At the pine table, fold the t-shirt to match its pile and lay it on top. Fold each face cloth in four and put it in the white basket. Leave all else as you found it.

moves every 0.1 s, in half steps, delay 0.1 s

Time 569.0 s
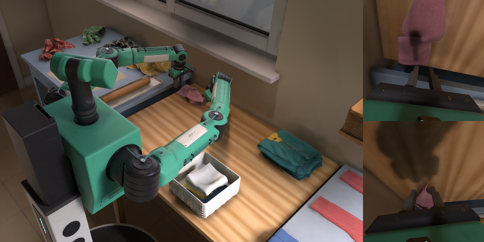C538 R534766625472586543425508434038e531713510 L494767663495599514428506431026e412700615

hold
hold
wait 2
R498496494
hold
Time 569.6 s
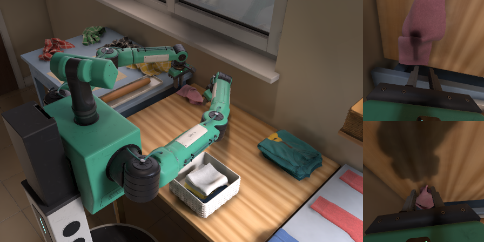C538 R534766625473586543425509435038e531713510 L494767663495599514428507431026e412700615

hold
hold
R498498494504500505500 L500500497
R498498494508502509500 L500504497
R499502493510504515500 L501508494
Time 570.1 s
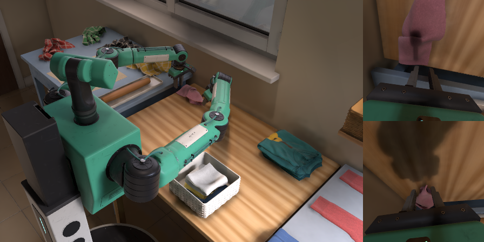C538 R533765625472585544425509435038e532713509 L494767663495599514428507431026e412701615

R495504494514504520500 L501508494
R495506494516504523500 L499510496
R495506497518504522500 L499512498
R496508498518504522500 L499512498
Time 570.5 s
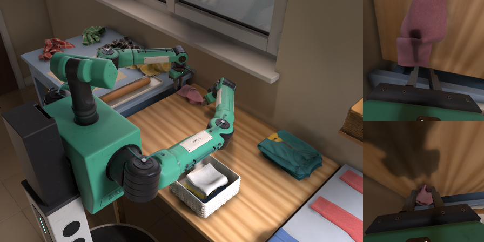C538 R533767624463577552422505437038e537719504 L494770663495599514428507431026e413702615

R496510498515504521500 L499512496
R494512499510502515500 L499512496
R491514505506502508500 L500512497
R486516511 L500510497
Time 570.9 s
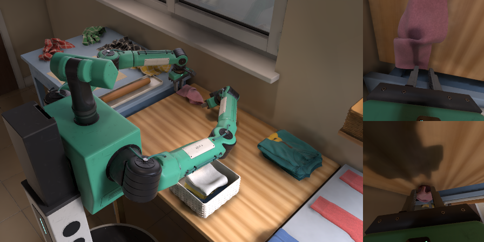C538 R532769625454565560420500440038e538726500 L494773663495599514428507431026e413703615

R484518515 L500512497
R486516514 L499510498
R488512510 L497506497
L499500496
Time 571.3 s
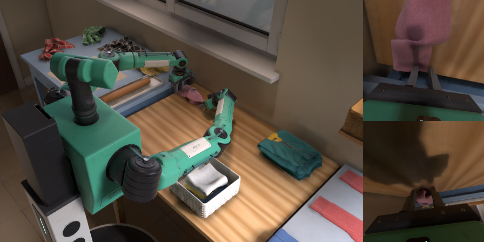C538 R530773628454564561420500440038e533728504 L494776663495599514428507431026e413705615

R497498497
L500498497
R499498496
hold
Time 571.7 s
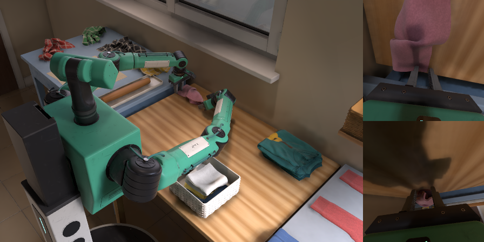C538 R529774629454564561420500440038e531728505 L494776663495599514428507431026e413705615

L500508497
L499518496
L499516496
L499504498500500500497
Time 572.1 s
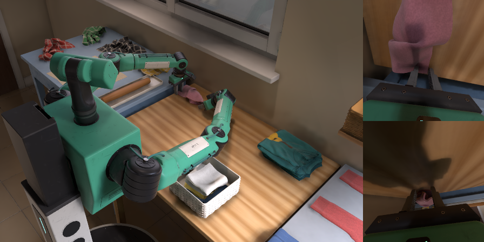C538 R529775629454564561420500440038e531728506 L494778663495599514428507431027e414706615

L499504498498500501508
hold
hold
hold
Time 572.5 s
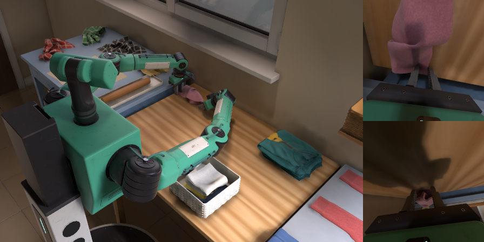C538 R529774629454564561420500440038e531728506 L494779663495599514428506431024e414707615

hold
hold
L499506498
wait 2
R499498496500500500462 L499506498501500502490
L499506498501500502490
L497506497500500500491
L497508497500500500492
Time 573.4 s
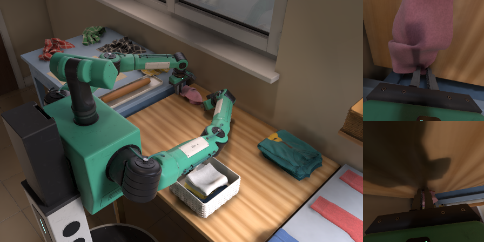C538 R529774629454564561420500440003e531728506 L494778663495599515428507431011e414707615

L497508497498500501495
L497508497500500503495
hold
hold
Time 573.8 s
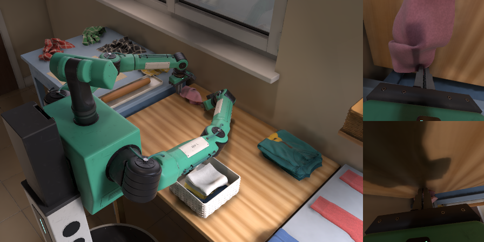C538 R529774629454564561420500440003e531728506 L494778663495599515428507431004e414707615

hold
hold
L497508497500500500490
hold
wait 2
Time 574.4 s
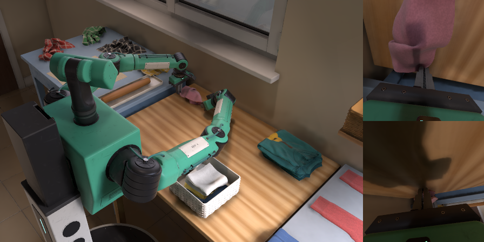C538 R529774629454564561420500440003e531728506 L494778663496599515428507431003e414707615

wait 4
R501484492496498495500 L499492493498500501500
R505468483491498492500 L501476486496500501500e506486498
R509450472486496489500 L504452476494500499500
R511440463481496487500 L506430469494500499500
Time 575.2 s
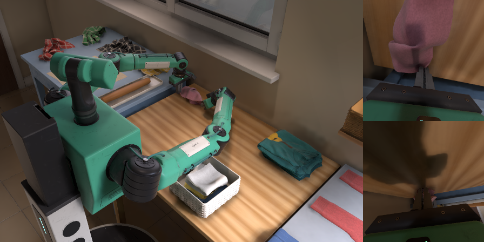C538 R529772628455567559421500439003e533725505 L495777662495599513428506431003e414705615

R510436458480494485500 L507426464494500499500
R510438456479494484500 L507432461494500499500
R512442451481496482500 L507436458494500499500
R512442449481496482500 L507436455494500499500e502472499
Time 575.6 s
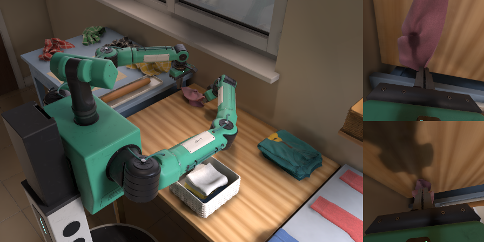C538 R532760621461579547423500437003e540715502 L496763655496599510428504431003e411699616

R514444445479496484500 L508436450494500499500e500468497
R513442443479496484500 L508438447494500499500e503472497
R513444443479496484500 L507440448494500499500
R513442443481496482500 L507438448494500499500
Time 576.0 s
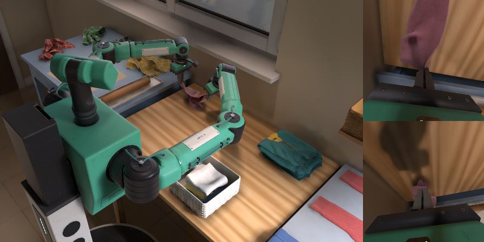C538 R534748610471589534424500435003e546703498 L498750646497600506428502430003e410693616

R514446445481496482500 L507440448494500499500
R513444446482496484500 L510440448
R513444446484498487500 L510438448497502500500
R514442447487498490500 L510440448497502500500
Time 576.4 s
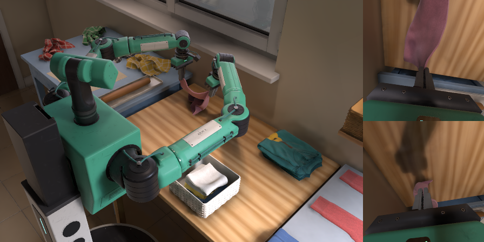C538 R537737599482596521426501433003e549692494 L500738636498600503428501430003e409688616

R514440447487498490500 L510440448499500498500
R512442449488498489500 L509442451499500498500e512474493
R512442449488496489500 L509442451e515470490
R512440449488496489500 L509442451497500500500e517470489
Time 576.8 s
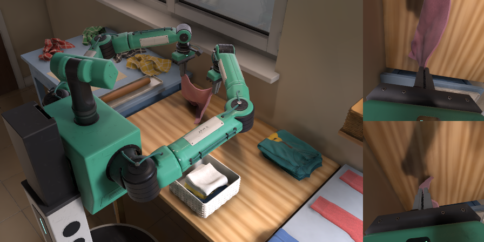C538 R540725588490599512426500432003e551683489 L502726625499600502428501431003e410683615

R514440450487498490500 L511442450
R512442451487498490500 L509442451499500498500
R510454458491498492500 L508452460499500498500
R506466469494498492500 L506466472
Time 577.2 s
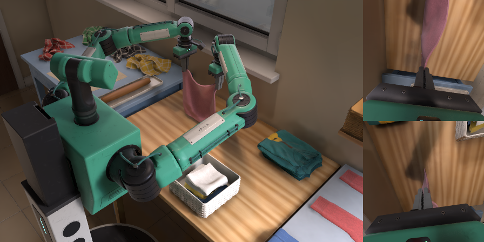C538 R543713578497600503428500431003e552674485 L504714616500600501428501430003e413676612

R505480483 L503482485
R501492494
hold
hold
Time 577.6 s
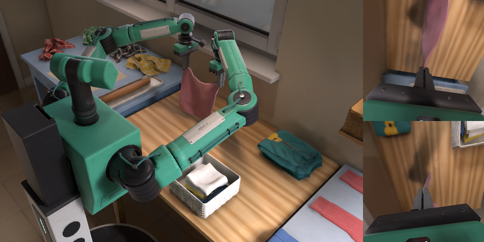C538 R544708574500600500428500430003e552671483 L505710612500600500428500430003e414675612

hold
L499498496
hold
R499500498 L499498496
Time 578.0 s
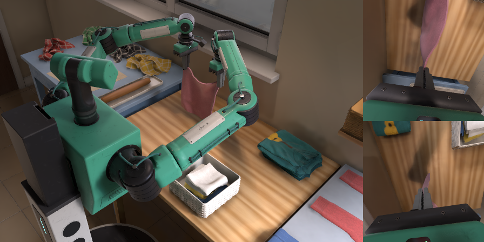C538 R544708574500600500428500430003e552671483 L505710612500600500428500430003e414675612

hold
hold
hold
hold
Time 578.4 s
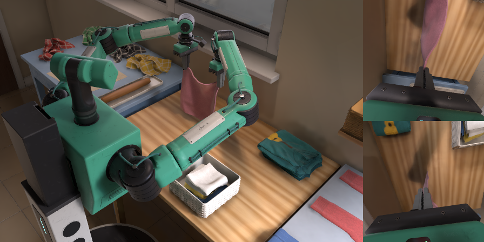C538 R544708575500600500428500430003e552671483 L505710612500600500428500430003e414675612

hold
hold
hold
hold
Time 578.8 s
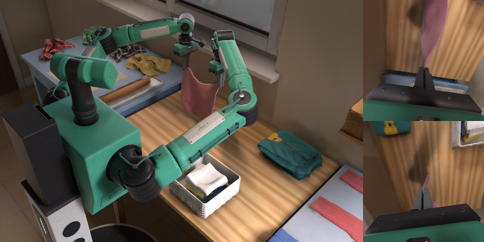C538 R544708575500600500428500430003e552671483 L505710612500600500428500430003e414675612

hold
hold
hold
hold
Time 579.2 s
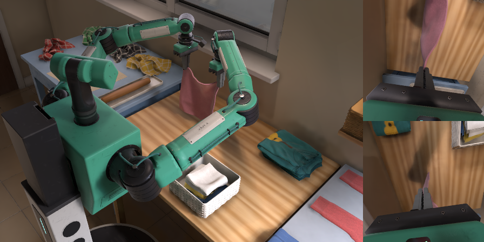C538 R544708575500600500428500430003e552671483 L505710612500600500428500430003e414675612

hold
hold
hold
hold
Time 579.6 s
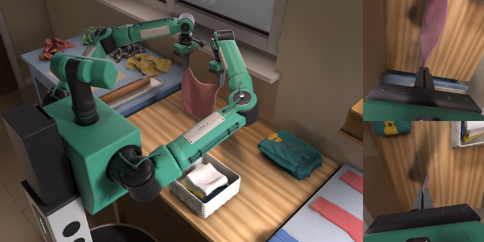C538 R544708575500600500428500430003e552671483 L505710612500600500428500430003e414675612

hold
hold
hold
hold
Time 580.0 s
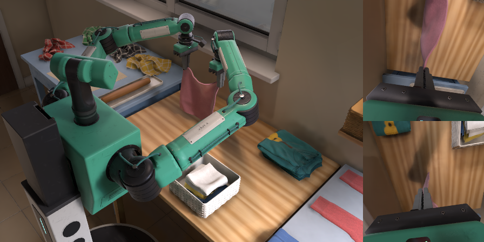C538 R544708575500600500428500430003e552671483 L505710612500600500428500430003e414675612

hold
hold
hold
hold
